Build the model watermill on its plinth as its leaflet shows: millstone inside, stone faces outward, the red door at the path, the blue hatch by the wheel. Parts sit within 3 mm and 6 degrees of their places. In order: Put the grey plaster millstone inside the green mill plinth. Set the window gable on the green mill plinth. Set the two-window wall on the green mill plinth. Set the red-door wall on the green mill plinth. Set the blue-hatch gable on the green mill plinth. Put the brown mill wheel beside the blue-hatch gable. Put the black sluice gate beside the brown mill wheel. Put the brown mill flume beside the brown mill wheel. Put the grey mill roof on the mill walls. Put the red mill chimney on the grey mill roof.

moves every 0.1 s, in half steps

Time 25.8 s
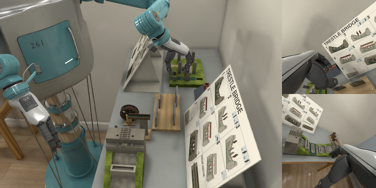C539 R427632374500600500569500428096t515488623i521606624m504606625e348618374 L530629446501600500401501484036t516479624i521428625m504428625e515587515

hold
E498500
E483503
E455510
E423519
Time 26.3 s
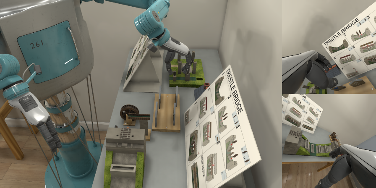C539 R427632374500600500569500428096t515488623i521606624m504606625e348618373 L530629446501600500401501484036t516479624i521428625m504428625e515587515

E400524
E395526
E410522
E442514
hold
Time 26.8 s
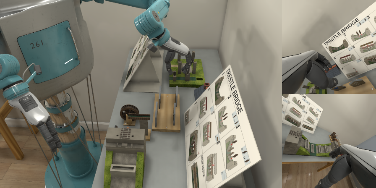C539 R427632374500600500569500428096t515488623i521606624m504606625e348618373 L530629446501600500401501484036t516479624i521428625m504428625e515587515

hold
hold
hold
hold
hold
L500474500
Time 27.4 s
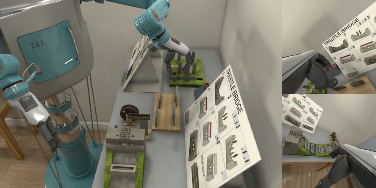C539 R427632374500600500569500428096t515488623i521606624m504606625e348618373 L530628446501600500401501484036t516479624i521428625m504428625e515587515

L498448498502502500500e508464492
L492442488510506500500e511448478
L485462479518512499500t500497500i500503500m500503500e508450460
L479524469526520499500t500492500i500505500m500505500e502466446
L479584465530522497500t500495500i500505500m500505500e498478438
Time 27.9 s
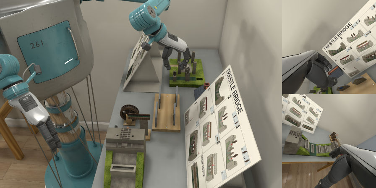C539 R427632374500600500569500428096t515488623i521606624m504606625e348618373 L526624442503599514400503496028t516475624i521431626m504431625e516577507

L489614474528520495500t500496500i500505500m500505500e494498444
L502620488524518495500t499496500i500505500m500505500e490526458
L508614498520516497500e487544469
L508602502516512497500t500498500m500501500e487546476
L506580502508508498500t501493498i500505498m500502499e489534482
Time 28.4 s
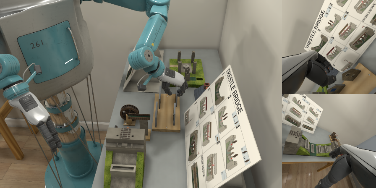C539 R427632374500600500569500428096t515488623i521606624m504606625e348618373 L527653440509594533401506510018t515470624i521437625m504436625e513583495

L502558500504504498500t500499500i500502500m500501500e492526492
L500530500i500499500
L500512500
hold
hold
hold
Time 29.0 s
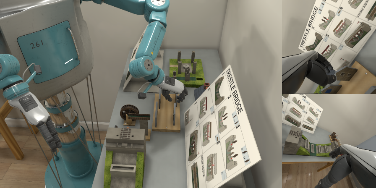C539 R427632374500600500569500428096t515488623i521606624m504606625e348618373 L528658440511594533401507511017t515469624i521437625m504437625e512587493

L502516498498502500500
L504532494
L502542494
L502540496t500497500i500502500m500503500
L500532500t500495500i500504500m500505500
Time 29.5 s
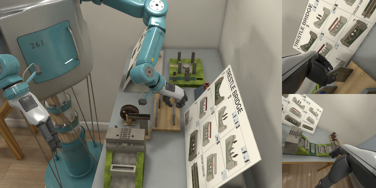C539 R427632374500600500569500428096t515488623i521606624m504606625e348618373 L528666439511594533401507512016t515469624i521437625m504438625e510591492

L500520500t500495500i500504500m500505500
Lt500495500i500504500m500505500
Lt500496500i500505500m500505500
Lt500496500m500505500
Lt500501500i500505500m500501500
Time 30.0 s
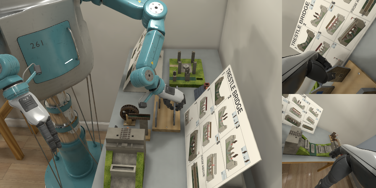C539 R427632374500600500569500428096t515488623i521606624m504606625e348618373 L528669439511594533401507512004t515463625i521444625m504445626e510593491

Lt500500499i500505500
Lt500496499i500501500m500502499
Lt501489497i500503498m500504498
Lt501484495i499506497m500506498
Lt501484494i499509496m500506497
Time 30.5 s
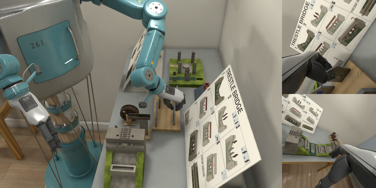C539 R427632374500600500569500428096t515488623i521606624m504606625e348618373 L528669439511594533401507512001t515462624i521445625m504446626e510593492

Lt501485495
hold
L500496500
L500488500m501506497
L500474500
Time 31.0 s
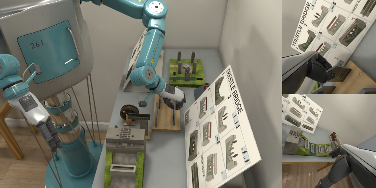C539 R427632374500600500569500428096t515488623i521606624m504606625e348618373 L528667439511594533401507512001t515462624i521446625m504446625e510592492

L500464500
L500466500
Le504486500
hold
hold
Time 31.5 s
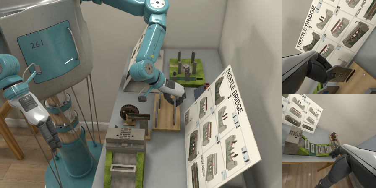C539 R427632374500600500569500428096t515488623i521606624m504606625e348618373 L528662439511594532401507512001t515462624i521446625m504446625e511589493

hold
L502472504500502500500
L508446510500508500500
L523434529500528502500
L538438555502548502500
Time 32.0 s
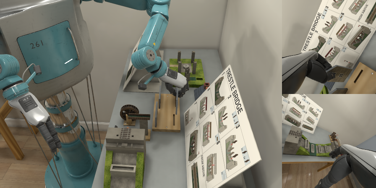C539 R427632373500600500569500428096t515488623i521606624m504606625e348618373 L531651443515594531404506526001t515462624i521446625m504446625e514583499

L549446578502562504500e516444645
L550454592502568504500e497446668
L544462604502564504500
L537468613502558502500
L531476615502550502500
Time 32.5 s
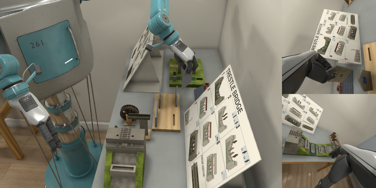C539 R427632374500600500569500428096t515488623i521606624m504606625e347618374 L544640469528594521433504574001t515462624i521446625m504446625e511572542

L525480613502544502500
L520486603502536502500
L516488593502532500500
L513492584502528502500
L511494576502526502500e448498548
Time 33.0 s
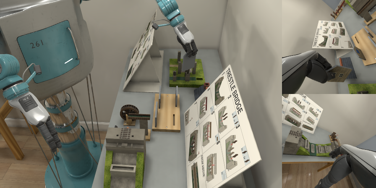C539 R427632374500600500569500428096t515488623i521606624m504606625e348618374 L548637494531594513458502591001t515462624i521446625m504446625e493570569

L509496570502522500500e453500538
L509496568502520500500e457500532
L507496566502520500500e463494524
L505498564502520500500e467496521
L505498564502520500500
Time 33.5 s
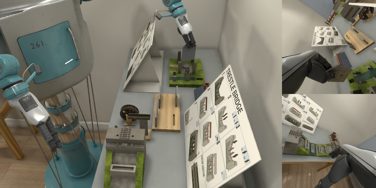C539 R427632374500600500569500428096t515488623i521606624m504606625e348618373 L551636511533594508476501597001t515462624i521446625m504446625e482569577

L507496568502520500500
L505498576502522500500
L505498584502524502500
L508498598502528502500
L508500606502532500500
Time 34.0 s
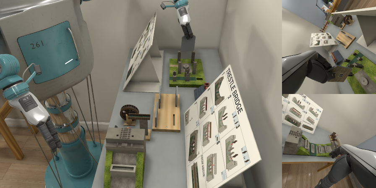C539 R427632374500600500569500428096t515488623i521606624m504606625e348618373 L552635531534594502495500600001t515462624i521446625m504446625e475572581

L506516602502532498500
L506532588502526500500
L504544556502516500500
L503544524502508500500
L500528506
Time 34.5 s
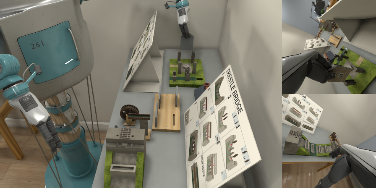C539 R427632374500600500569500428096t515488623i521606624m504606625e348618373 L554644549534594496514499599001t515462624i521446625m504446625e477577580

L500510500
hold
L500500500502500500500
hold
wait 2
L502502500
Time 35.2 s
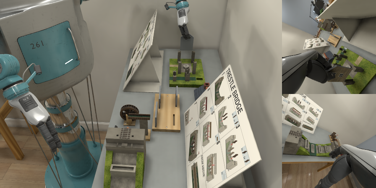C539 R427632374500600500569500428096t515488623i521606624m504606625e348618373 L554645549534594497514498599001t515462624i521446625m504446625e477577579

L504504498502500500500
L506506498
L502508498
L500510500
L500510500
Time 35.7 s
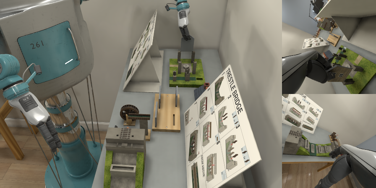C539 R427632374500600500569500428096t515488623i521606624m504606625e348618373 L554647549534594498514497599001t515462624i521446625m504446625e479577579

L500510500
L500510500
L500508500
hold
hold
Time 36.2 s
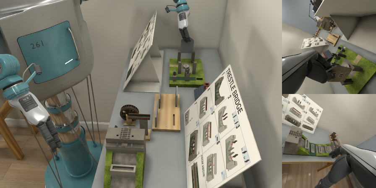C539 R427632374500600500569500428096t515488623i521606624m504606625e348618373 L554649549534594498514497599001t515462624i521446625m504446625e479578578

hold
L500512506506500500500
L500524510512500500500
L500532506512500500500
L500536502508500500500
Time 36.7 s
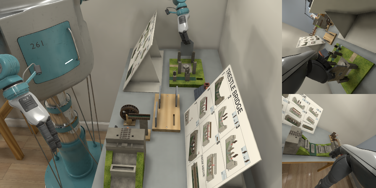C539 R427632374500600500569500428096t515488623i521606624m504606625e348618373 L555653550534594503514491599001t516462624i521446625m504446625e480578578

L500538500508500500500
L500536500506500500500
L498536500504500500500
L500532500
L500524500
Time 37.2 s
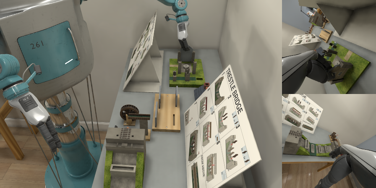C539 R427632374500600500569500428096t515488623i521606624m504606625e348618373 L555663550535594507514487598001t516462625i521446625m504447625e484579575

L500514502
L500506502
L500502502502500500500
hold
hold
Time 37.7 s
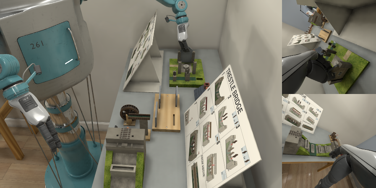C539 R427632374500600500569500428096t515488623i521606624m504606625e348618373 L555664550535593508514486598001t516462625i521445625m504446625e484579575

Lt500489496i499507497m500504498
Lt500496499i500502499m500501499
Lt500501500i500499500m500499500
Lt500501500i500499500m500499500
Lt500502500i500499500m500498500
Lt500502500i500498500m500498500
Lt500505500i500496500m500494500
Lt500503500i500495500m500495500
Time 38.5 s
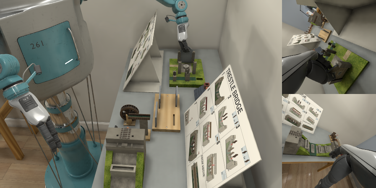C539 R427632374500600500569500428096t515488623i521606624m504606625e348618373 L555664551535593508514486598008t515465625i521441625m504442625e484579575

L500500498i500497500
L500500498i500499500
hold
hold
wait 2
L500496500
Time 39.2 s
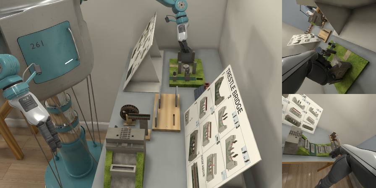C539 R427632374500600500569500428096t515488623i521606624m504606625e348618373 L554665550535593508514486598013t516467625i521439625m504439625e484579575

L500478500
L498454496500502500500
L491436480498510504500
L480432461498522510500t500502500i500498500m500498500
L469458431501536520500
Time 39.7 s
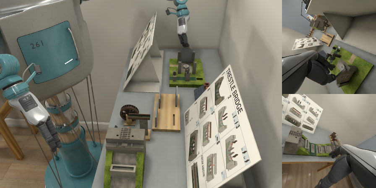C539 R427632374500600500569500428096t515488623i521606624m504606625e348618373 L552652546532595505522487597014t516468625i521438625m504438625e482576577

L458490408503548526500i500499500
L454506394503556528500
L454508394505556528500
L452510394509556526500
L452512394511556526500
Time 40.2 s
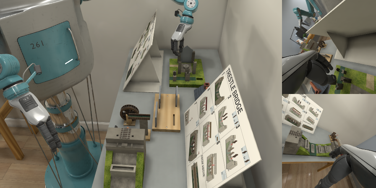C539 R427632374500600500569500428096t515488623i521606624m504606625e348618373 L539652520510600500567493574017t515469625i521437625m504437625e498572564

L452512392515556525500
L452514390517554523500
L452514390519554519500
L450516390519554517500
L450516390521556515500
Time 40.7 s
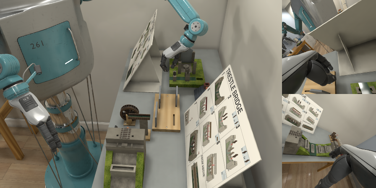C539 R427632374500600500569500428096t515488623i521606624m504606625e348618373 L525656492494599516595501531017t515469625i521437625m504437625e514573533

L450518392523554513500
L456526404520548509500e504530348
L463536423518538507500e489536364
L478544455510522504500
L489544482504510500500
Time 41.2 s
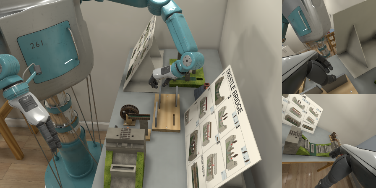C539 R427632373500600500569500428096t515488623i521606624m504606625e348618373 L515664470495594535600508494017t515469625i521437625m504437625e514582498

L498528496
hold
hold
L502500500
hold
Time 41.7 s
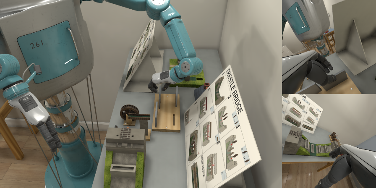C539 R427632374500600500569500428096t515488623i521606624m504606625e348618373 L515668470496594535600507493017t515469625i521437625m504437625e513584496

hold
hold
L500512500
L502524498498498502500
L502530498
L502526500500500500500t500496500i500503500m500503500
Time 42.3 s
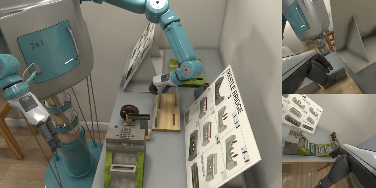C539 R427632374500600500569500428096t515488623i521606624m504606625e348618373 L515672469495594534599508494017t515469625i521437625m504437625e512588495

L500520502t500494500i500505500m500505500
L500512500t500494500i500505500
L500506500t500494500i500505500m500505500
L500502500t500495500i500505500m500505500
Lt500494500i500506500m500505500
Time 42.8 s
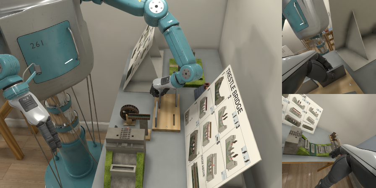C539 R427632374500600500569500428096t515488623i521606624m504606625e348618373 L515675470495594535599508494004t516462625i521443626m504443626e511590493

Lt500497499i500502499m500501499
Lt500492497i500505498m501502499
Lt501486494i499508496m501503497
Lt501484494i499510496m501505498
hold
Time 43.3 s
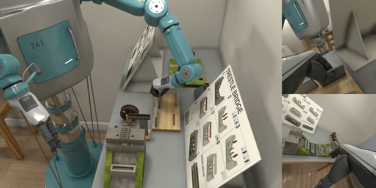C539 R427632374500600500569500428096t515488623i521606624m504606625e348618373 L515675470495594534600507494001t515461624i521445625m504444625e511590493

Lm500505498
hold
hold
L500492500
L500480500
L500468500
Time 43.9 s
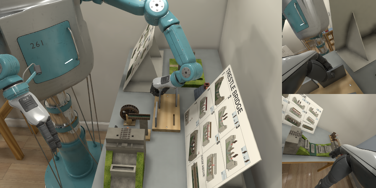C539 R427632374500600500569500428096t515488623i521606624m504606625e348618373 L515673470495594534600507494001t515461624i521445625m504444625e512589494

L500464500e510468512
L500474500
hold
hold
hold
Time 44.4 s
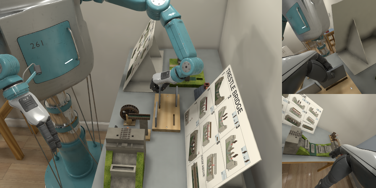C539 R427632374500600500569500428096t515488623i521606624m504606625e348618373 L515668470495594534600507494001t515461624i521445625m504444625e513584496

L502474506500496500500
L505448518500488500500
L512442552500470500500
L521454581500450500500
L534468587500436498500
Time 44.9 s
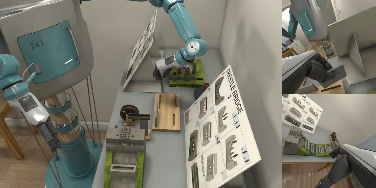C539 R427632374500600500569500428096t515488623i521606624m504606625e348618373 L518657482487594532598507521001t515461624i521445625m504444625e517577513

L541478576500428498500
L545482566502424500500
L547484564502424500500
L547486562502426498500
L546488560502426498500
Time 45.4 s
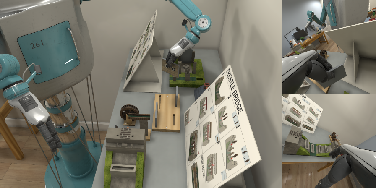C539 R427632374500600500569500428096t515488623i521606624m504606625e348618373 L530652499471594518562505578001t515461624i521445625m504444625e512575539

L544488558502426498500
L544488556502424498500
L542488552502424500500
L542488550502426500500
L540490548502426500500t502485495
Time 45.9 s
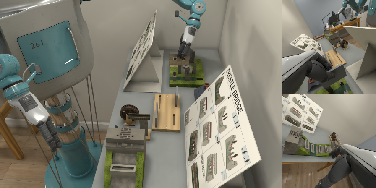C539 R427632374500600500569500428096t515488623i521606624m504606625e348618373 L541649512466594497498503600001t515461624i521445625m504444625e503573557

L540490548502426498500
L540488548502426500500
Re498500500 L540488546502426500500e448496552
L538490547502424500500
L538490545502424500500
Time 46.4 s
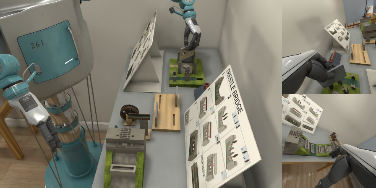C539 R427632374500600500569500428096t515488623i521606624m504606625e348618373 L552646524475594477434500575001t516461625i521445625m504444625e491571571

L538490547502426502500
L538490543500428502500
L534490541500432500500
L529492537502438500500
L525500531500448500500
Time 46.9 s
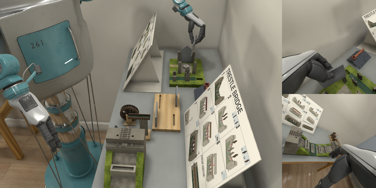C539 R427632374500600500569500428096t515488623i521606624m504606625e348618373 L562644534491594468403499524001t516461625i521445625m504444625e484565576

L523512523500456502500
L515530515500472502500
L506542506500486500500
L502530504
L500512502
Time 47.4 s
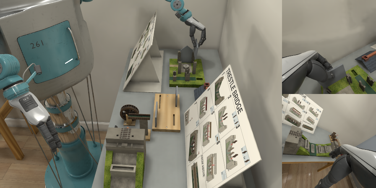C539 R427632374500600500569500428096t515488623i521606624m504606625e348618373 L565651537497594466400499506001t516461625i521445625m504444625e488563573

hold
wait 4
L500502498
L500504496500502500500
L500508496
L500508498
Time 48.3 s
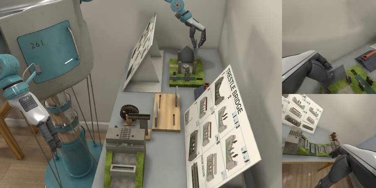C539 R427632374500600500569500428096t515488623i521606624m504606625e348618373 L565652536496594466400499507001t516461625i521445625m504444625e488563573

L500508500
L500508502
L500510502
L500512502
L500508500
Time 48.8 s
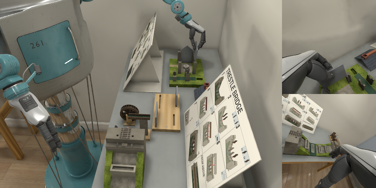C539 R427632374500600500569500428096t515488623i521606624m504606625e348618373 L565654537496594466400499507001t516461625i521445625m504444625e489565572

hold
hold
L498508498500500510500
L496516498501500518500
L498528500501500520500
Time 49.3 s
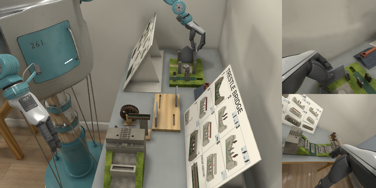C539 R427632374500600500569500428096t515488623i521606624m504606625e348618373 L564656536490594467401492507001t515461625i521445625m504444625e490566571

L500538502503500518500
L500540500503500514500t503485494
L500540500500500512500
L500540500500500508500
L500538500500500506500
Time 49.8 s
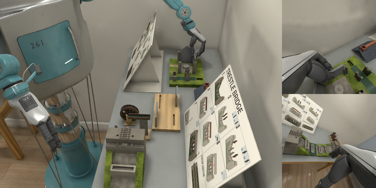C539 R427632374500600500569500428096t515488623i521606624m504606625e348618373 L564666536479592467402480507001t515462625i521446625m504444625e496572565

L500528500
L500518500
hold
hold
hold
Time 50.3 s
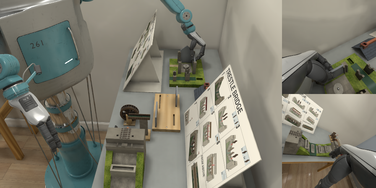C539 R427632374500600500569500428096t515488623i521606624m504606625e348618373 L564671536478592468402479507001t515462625i521446625m504444625e499574563

Lt502492497i500504498m500502499
Lt500501500i500501500m500501500
Li500499500m500499500
L498500500t500501500i500498500m500498500
Lt500501500i500497500m500497500
Lt500502500i500497500m500497500
Lt500504500i500496500m500496500
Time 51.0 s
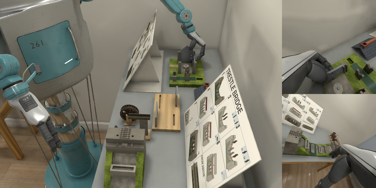C539 R427632374500600500569500428096t515488623i521606624m504606625e348618373 L564671536478592468403479507008t515465625i521442625m504441625e499574563

hold
Lm500499500
hold
Li500499500
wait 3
L500492500
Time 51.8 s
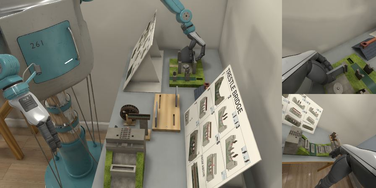C539 R427632374500600500569500428096t515488623i521606624m504606625e348618373 L564670536478592468403479507014t515468625i521439625m504439625e499574563

L500476500
L494460488502508498500
L483450469502524498500
L468454443504544496500t500502499i500498500m500498500
L455470420506562492500
